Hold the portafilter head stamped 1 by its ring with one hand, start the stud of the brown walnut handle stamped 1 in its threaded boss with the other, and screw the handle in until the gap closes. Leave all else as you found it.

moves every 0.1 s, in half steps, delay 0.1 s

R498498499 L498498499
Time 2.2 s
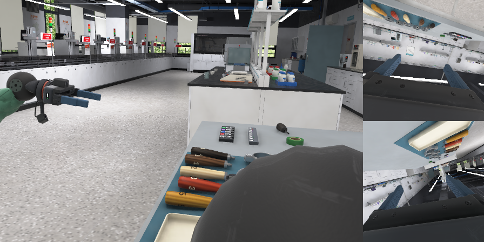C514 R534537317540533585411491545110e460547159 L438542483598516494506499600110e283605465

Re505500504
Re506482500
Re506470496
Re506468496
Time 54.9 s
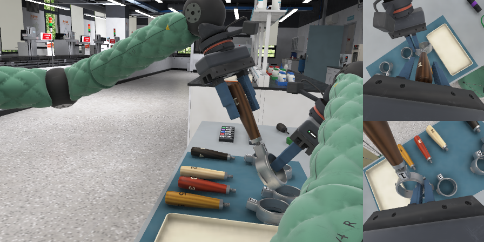C514 R551559400450581531551499586007e509546281 L534533402540588474426514434046e411530476

L496496499497494501500
L496496499
L496496499500502500460
L497496497500502500460
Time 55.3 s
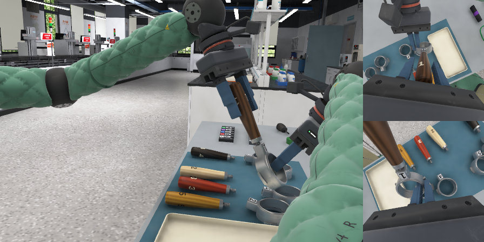C514 R551559400450581531551499586007e509546281 L534532402540588474427514433046e411530476

L497496497501506498460
L497496497515538489490
L497496497533576476490
L497496497544598470490
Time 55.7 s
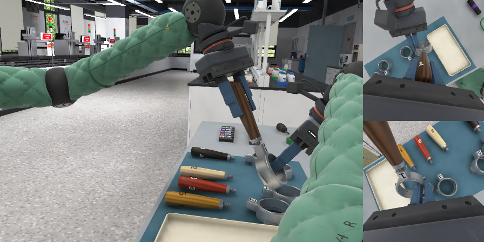C514 R551559400450581531551499586007e509545281 L534532402540588474414526457029e411529477

L497496497546602471500
L497496497546602471500
L497498497546604469500
L497498497546604471500
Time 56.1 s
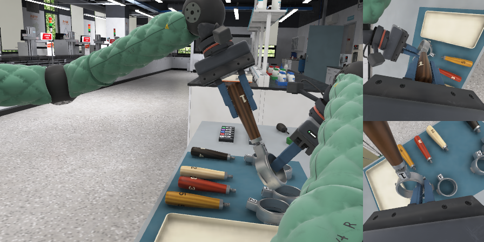C514 R551559400450581531551499586007e509546280 L534532402541588474419548533029e410528477

L497496497546606469500
L499496497546602471500
L496496499546602471500
L496496499546604469500
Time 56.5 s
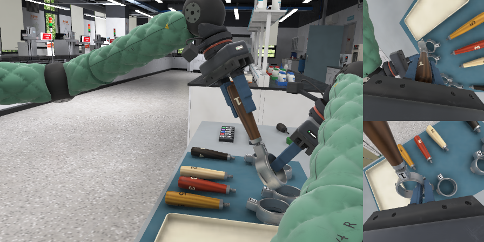C514 R551559400450581531551499586007e509546281 L534532402540588474476538589029e410526477

L496498499546606469500
L497498497546604469500
L497498497546604469500
L497496497546602469500
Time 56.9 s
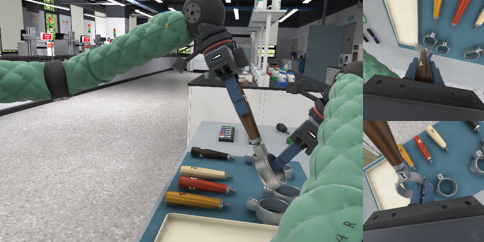C514 R551559400450581531552499586007e509546280 L534533402540588474558498582029e409525478

L499496497546602471500
L499496497546604469500
L498496499546604469500
L496496499546604469500
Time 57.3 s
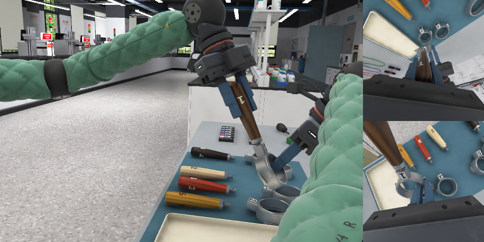C514 R551559400450581531552499586007e509546281 L534533402540588474590467527029e409524478

L497496497546604469500
L497498497546604469500
L499498497546602469500
L499498497546606469500
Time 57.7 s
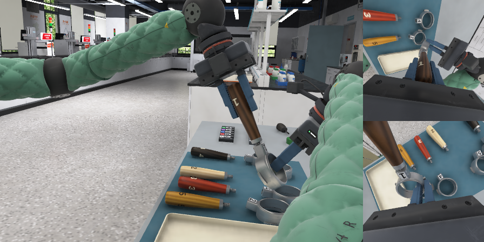C514 R551559400450581531552499586007e509546281 L534533402540588474572452450029e409523478

L499496497548606469500
L497496497548606469500
L497498497546604469500
L497498497546604469500e506496496
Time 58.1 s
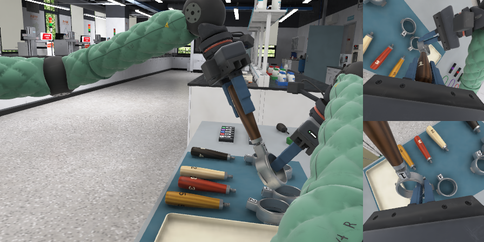C514 R551559400450581531551499586007e509546281 L534533402540588474506469405029e409522479

L499496497544600470517
L498496499531570480500
L498496499511524494500
L496498499487470510500
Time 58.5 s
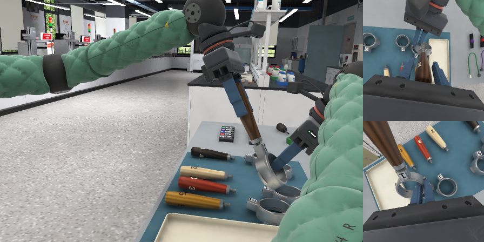C514 R551559400450581531551499586007e509546281 L534533402540588473458492410046e408520479

L496496499468428522500
L499496497454404529500
L499496497452398531500
L498498499454396531500
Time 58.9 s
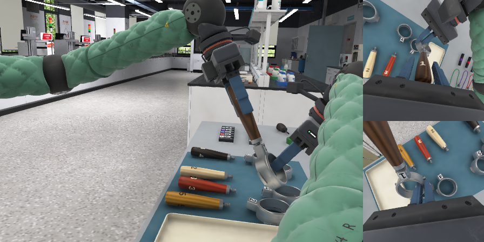C514 R551559400450581531551499586007e509546281 L534533402540588473527460412046e409521479

L498496499455398532500
L497496497454396531500
L497496497454398531500
L499498497452396531500
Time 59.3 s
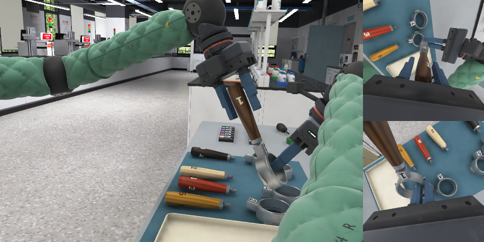C514 R551559400450581531551499586007e509546281 L534533402540588473583453470046e409522478

L499496497454398531500
L498496499454396531500
L498496499454398531500
L496498499454396531500
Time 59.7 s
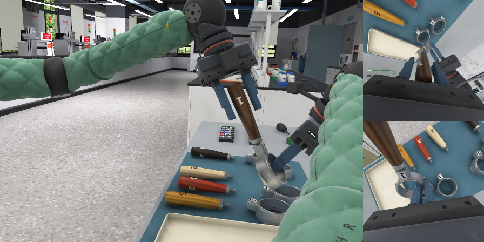C514 R551559400450581531551499586007e509546281 L534533402540588473585476547046e409523478

L497496497454398531500
L497496497454396531500
L499498497452396531500
L499498497454398531500
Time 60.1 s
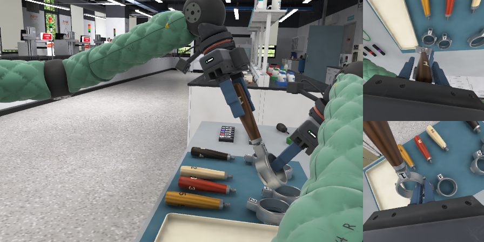C514 R551559400450581531551499586007e509546281 L534533402540588473539510591046e410525478

L498496499454398531500
L498494499454398531500
L498496499454396531500
L499498497454398531500
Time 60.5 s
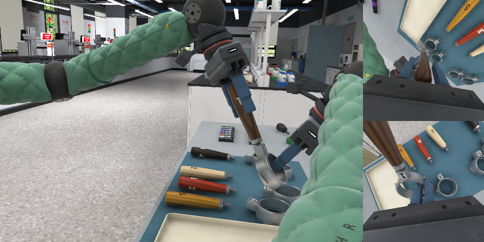C514 R551559400450581531551499586007e509546281 L534533402540588473465542584046e410526478

L497498497454396531500
L496498499454398531500
L498496499453396533500
L498496499453396533500
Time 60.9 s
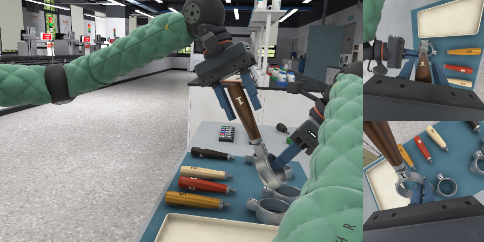C514 R551559400450581531551499586007e509546281 L534533402540588473414546522046e410528477

L499496497453396533500
L499496497454398531500
L499496497454400529500
L496496499468428522500
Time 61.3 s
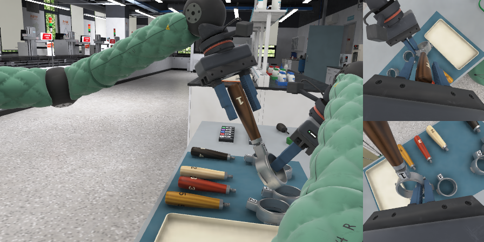C514 R551559400450581531551499586007e509546281 L534533402540588473423517439046e411530476

hold
L499498497497494501500
L499498497500500500500
hold
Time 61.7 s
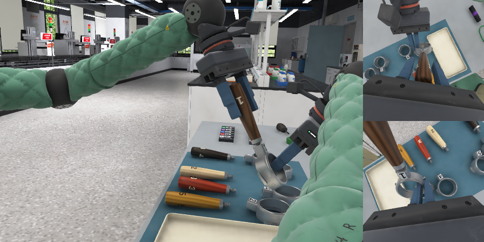C514 R551559400450581531551499586007e509546281 L534533402540588473426513434046e411531476

L496496499500500500460
L498496499500500500460
L498496499503504499460
L498496499517534489471
L496496499533572476500
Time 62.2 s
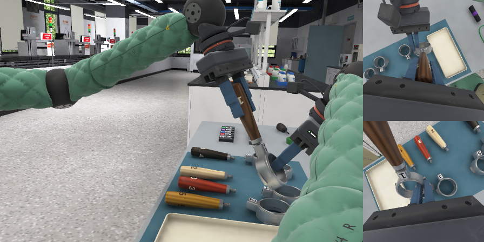C514 R551559400450581531551499586007e509546281 L534533402540588473425515436029e411530476

L496496499544594470500
L498496499546602469500
L499496497549604468500
L499496497549604468500
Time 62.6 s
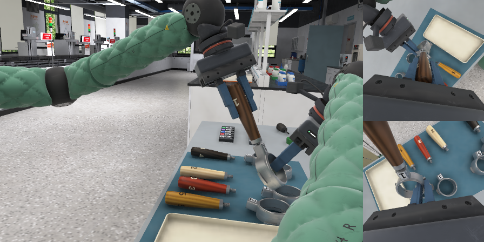C514 R551559400450581531552499586007e509546281 L534533402540588473409542503029e411529477

L497496497546602469500
L498496499546602469500
L496496499546604469500
L496496499546602469500
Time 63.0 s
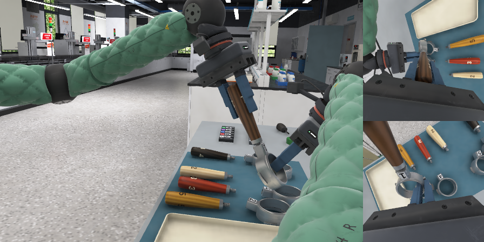C514 R551559400450581531551499586007e509546281 L534533402540588474448545573029e410527477

L497496497546606469500
L497496497546602471500
L497496497546604469500
L497496497546604469500
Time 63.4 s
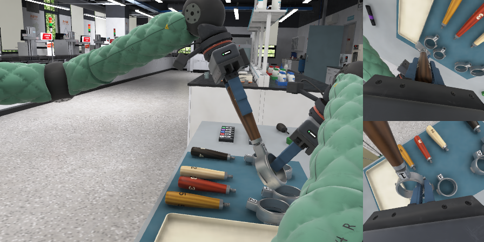C514 R551559400450581531551499586007e509546281 L534533402541588474521519596029e410526478

L497496497546604469500
L497496497548604469500
L496496499548604471500
L498496499548604471500
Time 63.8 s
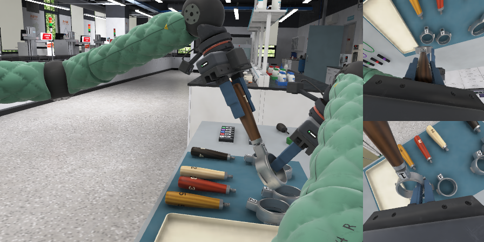C514 R551559400450581531551499586007e509546281 L534533402541587474580479556029e409524478

L498498499546602471500
L496498499548604469500
L496496499548604469500
L497496497548606469500
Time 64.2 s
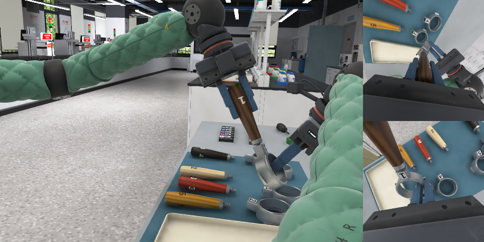C514 R551559400450581531552499586007e509546281 L534533402541587474586454480029e409524478

L497496497548604469500
L497496497548602469500
L498496499548602471500
L498496499548604469500e509496493
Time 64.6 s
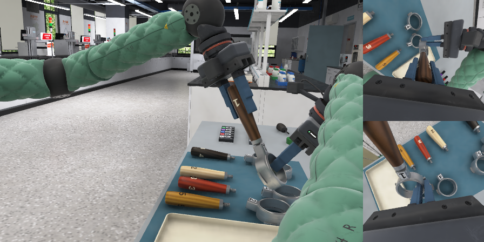C514 R551559400450581531551499586007e509546281 L534533402541587473535458416029e409523478

L498496499548602469500
L496496499546600471517
L496498499534570479500
hold
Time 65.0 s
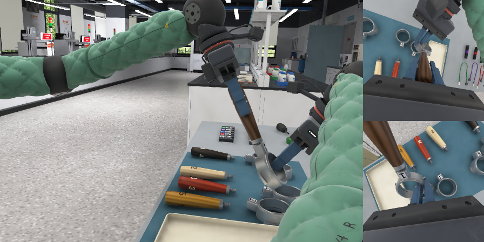C514 R551559400450581531552499586007e509546281 L534533402540588473464488408029e409521479

L498496499491476507500
L499496497468430522500
L499496497456404530500
L497496497454398531500
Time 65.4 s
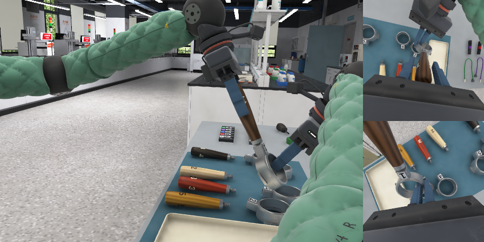C514 R551559400450581531551499586007e509546281 L534533402540588474498472404046e409522478

L496496499454398531500
L496498499452396531500
L499498497452396531500
L499498497454396531500
